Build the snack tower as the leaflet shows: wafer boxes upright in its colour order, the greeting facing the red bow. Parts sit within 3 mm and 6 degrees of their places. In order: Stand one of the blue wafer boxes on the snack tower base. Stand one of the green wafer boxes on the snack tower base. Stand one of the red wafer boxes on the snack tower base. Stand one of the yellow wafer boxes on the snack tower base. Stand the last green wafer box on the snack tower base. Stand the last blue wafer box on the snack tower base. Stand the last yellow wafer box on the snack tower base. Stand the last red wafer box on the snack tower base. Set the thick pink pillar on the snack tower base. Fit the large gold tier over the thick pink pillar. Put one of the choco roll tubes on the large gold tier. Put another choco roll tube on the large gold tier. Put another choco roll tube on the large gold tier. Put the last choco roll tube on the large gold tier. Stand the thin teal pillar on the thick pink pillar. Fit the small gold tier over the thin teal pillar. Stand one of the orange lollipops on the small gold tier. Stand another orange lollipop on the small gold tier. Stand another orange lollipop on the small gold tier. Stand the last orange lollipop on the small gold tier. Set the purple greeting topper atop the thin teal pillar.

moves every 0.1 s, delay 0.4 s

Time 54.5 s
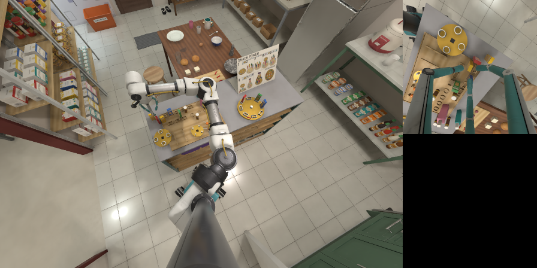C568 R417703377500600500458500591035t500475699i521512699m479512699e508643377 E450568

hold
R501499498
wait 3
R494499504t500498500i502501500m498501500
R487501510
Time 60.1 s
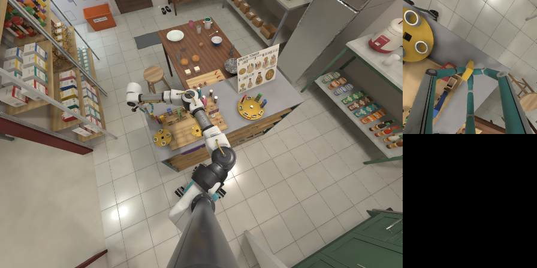C568 R398738393500600500457500590011t500482699i506506698m493506697e487659370 E450568

R542446508499502499500
R549452510499502499500
R555460512499502499500
R560468512499502499500
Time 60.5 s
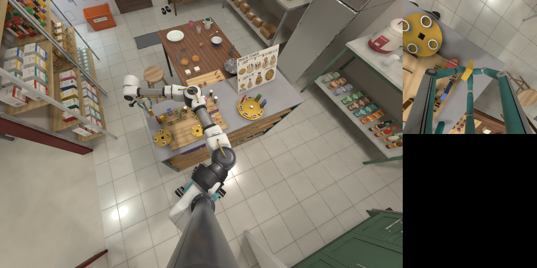C568 R401722394500600500457500590011t500481699i506505698m493505698e491652372 E450568

R564474513499503500500i499490498m499492499
R566480514499503499500
R567484514499503499500
R567488514499503499500e557497499
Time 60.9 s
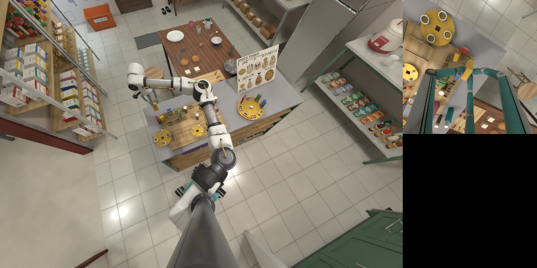C568 R416706398500600500459500591011t500481699i506505698m493505698e505646377 E450568

R567492514499503499500e559498496
R567494514500503499500
R568497514499503499500
R567497514499503499500
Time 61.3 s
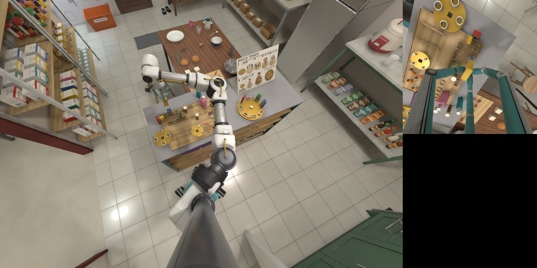C568 R438699403500600499462501593011t500481699i506505698m492505698e524645379 E450568

R568498515499503499500
R568498515500503499500
R568498515500503499500
R568497514500503500500
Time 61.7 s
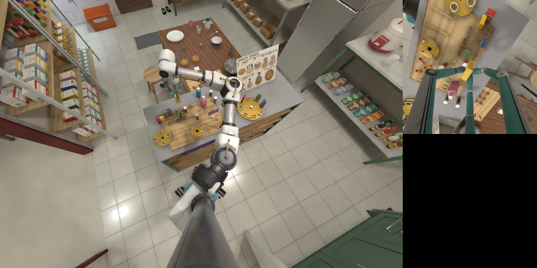C568 R460697409500600499466501594011t500481699i506505698m492505698e544644377 E450568

R568497514499503499500
R568497514499503499500
R568498514499503499500
R567498514500503499500
